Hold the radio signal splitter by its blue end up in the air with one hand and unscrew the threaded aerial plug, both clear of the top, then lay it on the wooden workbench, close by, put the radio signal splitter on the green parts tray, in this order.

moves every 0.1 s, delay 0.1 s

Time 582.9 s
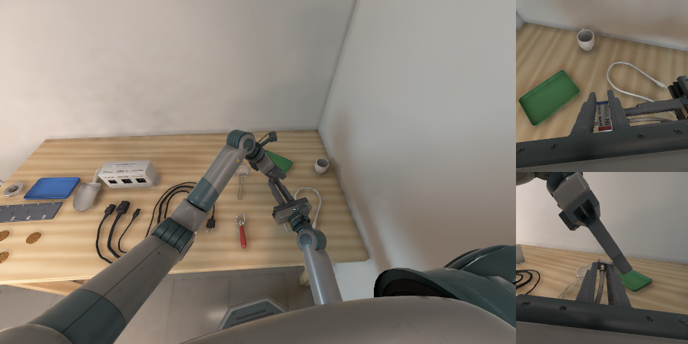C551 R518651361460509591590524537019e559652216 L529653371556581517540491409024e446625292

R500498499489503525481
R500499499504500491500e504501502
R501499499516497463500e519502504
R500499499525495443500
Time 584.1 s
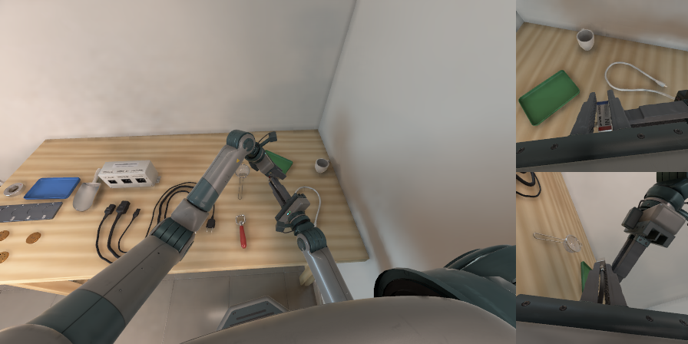C551 R518651361461509592540412525011e573652220 L529653371556581517540491409024e446625292

hold
R499499498505498488500
hold
hold
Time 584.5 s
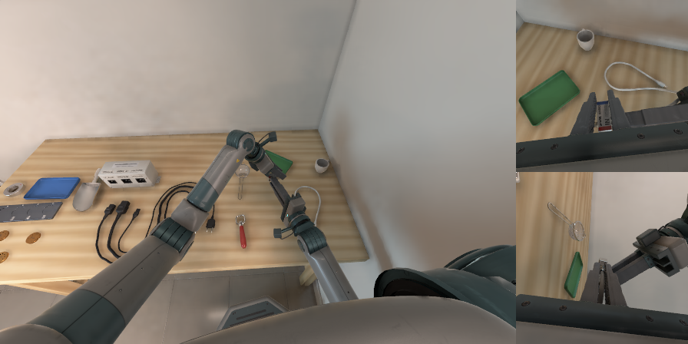C551 R518651361460509591507401512011e579652222 L529653371556581517540491409024e446625291

hold
R499499499500500500500
R499499499499500504510
R499499499491502521508
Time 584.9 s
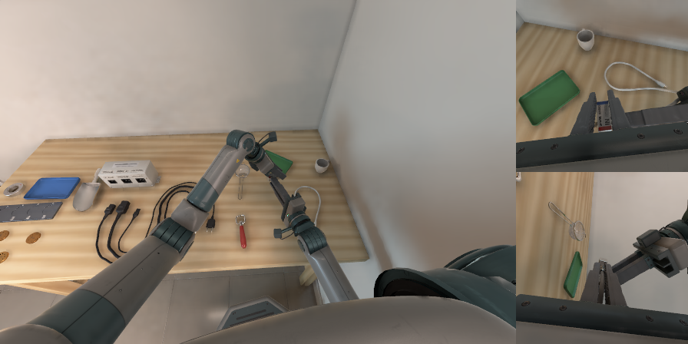C551 R518651361460509591507401512011e579652222 L529653371556581517540491409024e446625292

R499499498482503542500e486501496
R499499499475505558500
R499499499472506566500e475501493
R499499499470506569500
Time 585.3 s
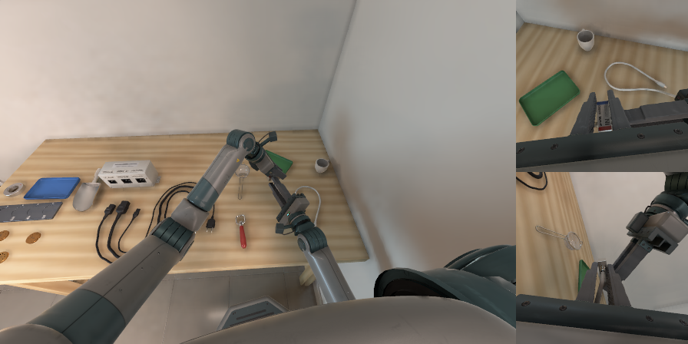C551 R518651361460509591547417528019e575652220 L529653371556581517540491409024e446625292

R500499499470506570500
R500499499470506570500
R500499499470507570500
R499499498470507570500e449497492
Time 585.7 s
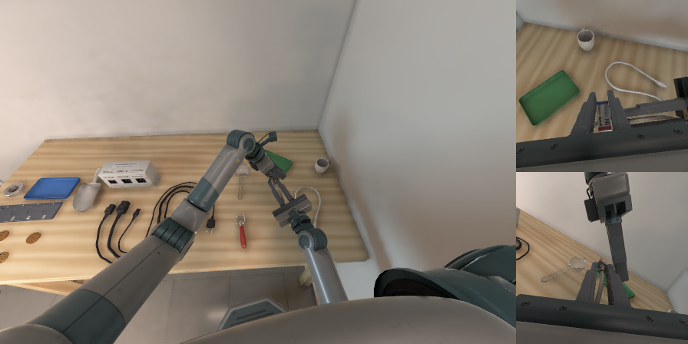C551 R518651361460509591590483541019e566652218 L529653371556581517540491409024e446625292

R499498498472506567500e456497494
R499498498479505549500e472498497
R500498499489503525481
R500499499504499491500e505501502
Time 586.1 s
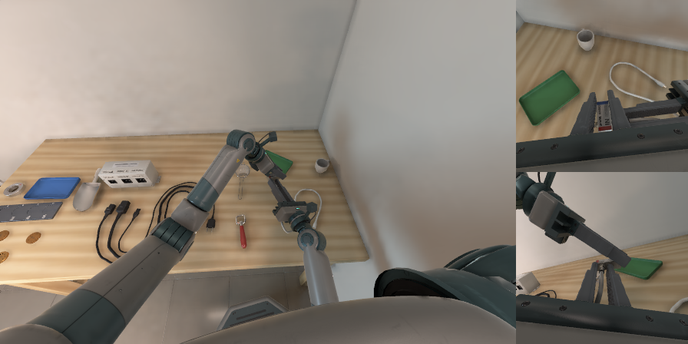C551 R518651361460508591580552530018e554651215 L529653371556581517540491409024e447625292

R500499499516497462500
R500499499525495443500
R500499499529494434500
R500499499530493431500
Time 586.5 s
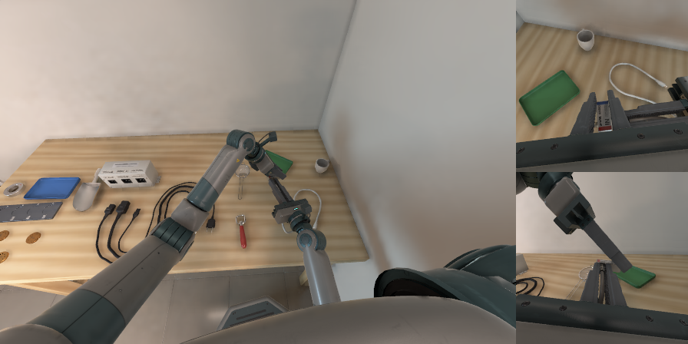C551 R518651361461509591591515538011e557651215 L529653371556581517540491409024e447625292

R500499499530493430500
R499499498530493429500
R499499498531493429500
R499499498531493429500
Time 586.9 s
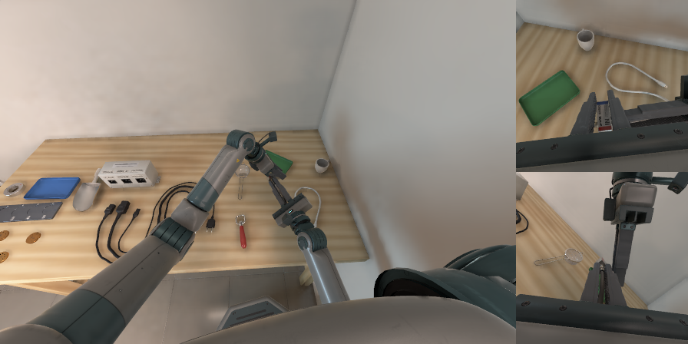C551 R518651361461509591570438536011e569652218 L529653371556581517540491409024e446625292

R499499499529493433500e532499514
R499499499521495451500
R499499499511497475510
R499499498496500509508
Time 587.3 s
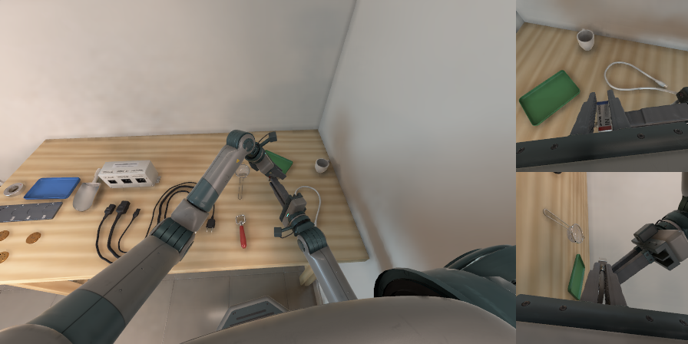C551 R518651361461509592513402515011e578652221 L529653371556581517540492409024e446625291

R499499498484503538500
R499499499475505557500e478501493
R499499499472506566500
R499499499470506569500
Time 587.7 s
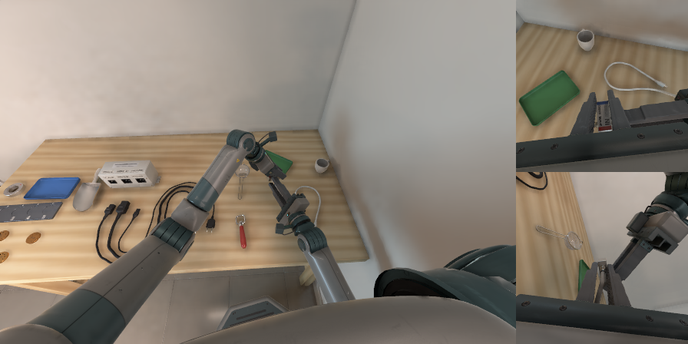C551 R518651361460509591554422531019e574652220 L529653371556581517540491409024e446625292

R499499499470506570500e466501491
R499498499470506570500
R499498499470507570500e457499492
R499498499470507570500
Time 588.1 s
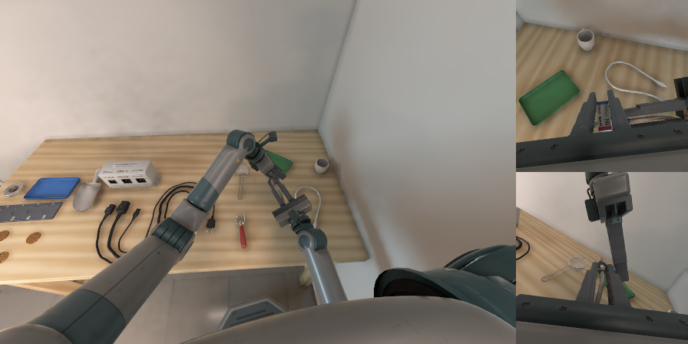C551 R518651361460509591590483541019e566652217 L529653371556581517540491409024e446625292

R499498499471507567500e459497495
R500499498479505550500
R500499499490503525481
R500499499504499491500e503501502
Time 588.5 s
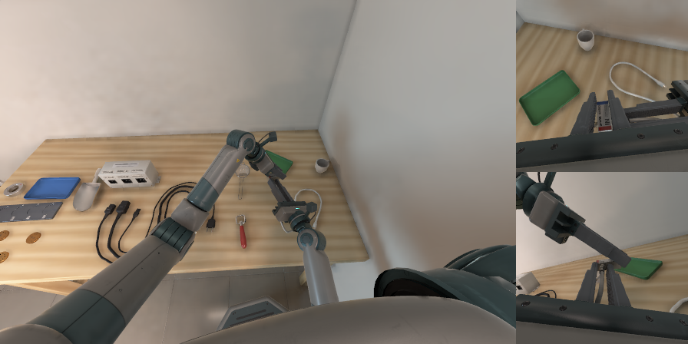C551 R518651361460508591580552530016e554651215 L529653371556581517540491409024e447625292

R500499499516497462500
R500499499524495443500
R500499499529494434500
R500499499530493431500
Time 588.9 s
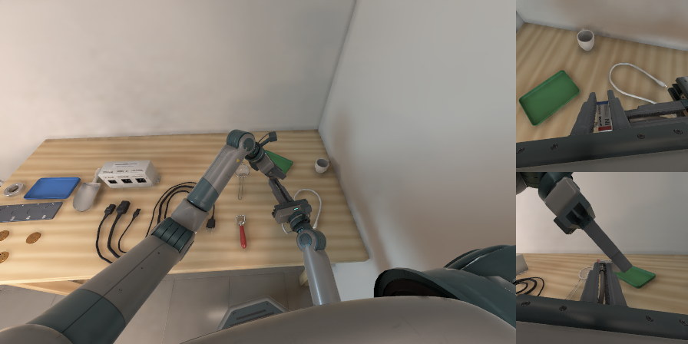C551 R518651361461509592591515538011e557651215 L529653371556581517540491409024e447625292

R500499499530493430500
R499499498530493429500
R499499498530493429500
R499499498530493429500
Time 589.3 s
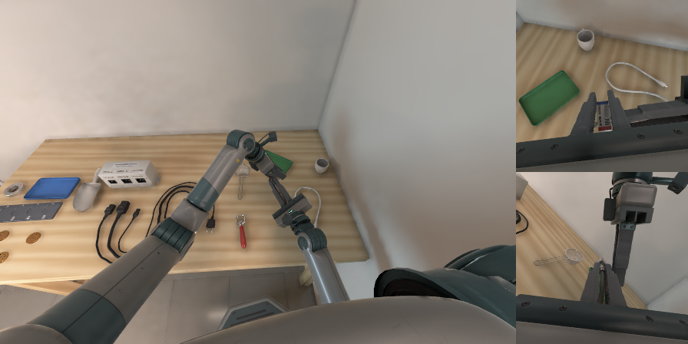C551 R518651361461509592570438536011e569652218 L529653371556581517540491409024e446625292

R499499499529493433500
R499499499521495451500
R499499499511497475510
R499499498496500509508
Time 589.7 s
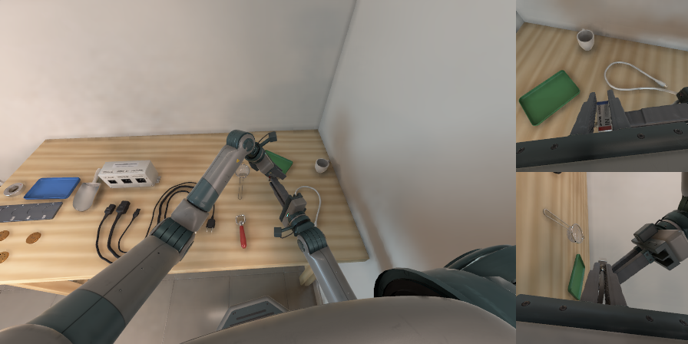C551 R518651361461509592511402514011e578652221 L529653371556581517540491409024e446625291

R498499498484503537500e489501497
R499499499476505557500
R499499499472506566500
R499499499470506570500
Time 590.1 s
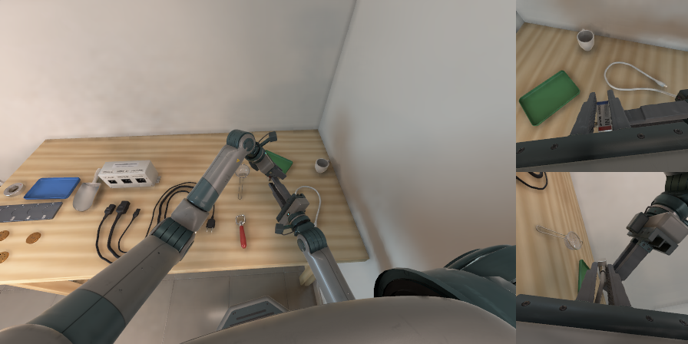C551 R518651361460509591547416528019e575652220 L529653371556581517540491409024e446625292

R500499499470506570500
R499498499470506570500
R500498499470507570500e457499492
R499498499470507570500
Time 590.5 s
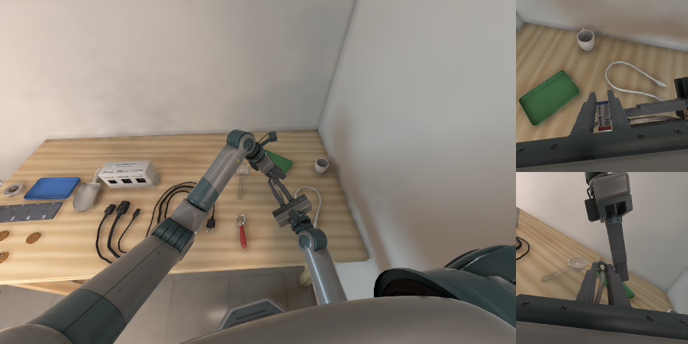C551 R518651361460509591590483541019e565652217 L529653371556581517540491409024e446625292

R499498498472506567500e465497495
R499499498479505550500e478498498
R500499499490502525481e491499500
R500500499504499491500
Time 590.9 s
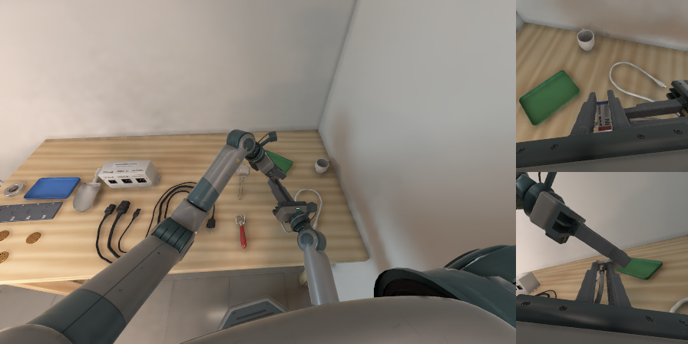C551 R518651361460508591580552530019e554651215 L529653371556581517540491409024e447625292

R500499499516497462500
R500499499524495443500
R500499499528494434500
R500499499530493431500
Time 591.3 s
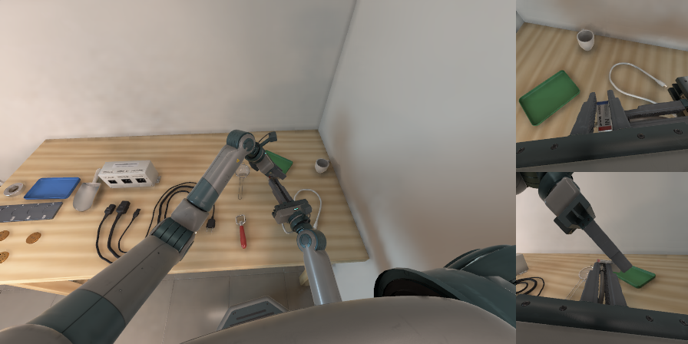C551 R518651361460509591591516538011e558652216 L529653371556581517540491409024e446625292

R500499499531493430500
R499499498531493430500
R499499498531493429500
R499499498530493429500
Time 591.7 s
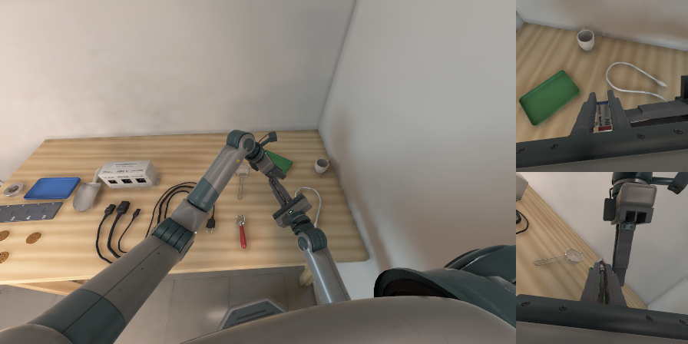C551 R518651361460508591570438536011e570652218 L529653371556581517540492409024e446625292

R499499498529494433500
R499499499521495451500
hold
R499499499505498488500
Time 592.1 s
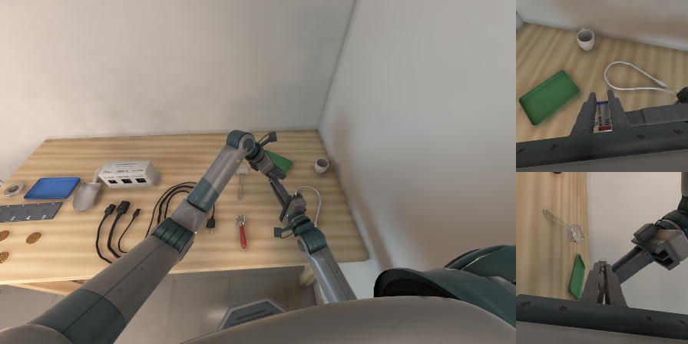C551 R518651361461508592513402515011e578652221 L529653371556581517540492409024e446625291

hold
hold
hold
hold
